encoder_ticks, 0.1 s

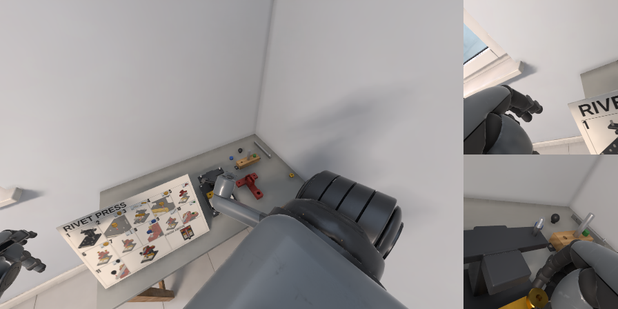R joints -16 19 -18 105 -24 -73 96, 445 -335 847, 18 8 -98, 40 -92 0, 19, tips 15 30 123, 25 66 124, 6 63 123, -13 40 62. L joints 13 51 -23 122 25 -80 53, 556 267 1057, 1 -1 -100, -98 -18 0, 96, tips 17 13 122, 29 -106 123, 6 -107 125, -18 -107 121. Torso joints 792. Base. Head -44 47. Camera 106 -56 1547, 49 -48 -73, -70 -71 0
1871,2268,1838,3237,1774,1223,3138,19,15,30,123,25,66,124,6,63,123,-13,40,62,2201,2633,1785,3433,2336,1133,2656,96,17,13,122,29,-106,123,6,-107,125,-18,-107,121,792,0,0,2048,1543,2579

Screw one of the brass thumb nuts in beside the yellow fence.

1915,2185,1855,3185,1699,1113,3245,4,16,37,121,25,63,123,6,61,122,-13,40,63,2201,2632,1784,3436,2334,1131,2657,96,17,13,122,29,-106,123,6,-107,125,-18,-107,121,792,0,0,2048,1543,2579
